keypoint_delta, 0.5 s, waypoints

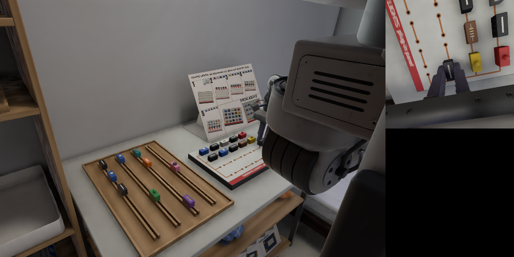R 284 463 829, -16 98 -13, -61 0 79, 17. Base. Camera 522, 1 45 89, 100 -2 0

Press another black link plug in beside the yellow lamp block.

R499513500491501513511501486 B500500500
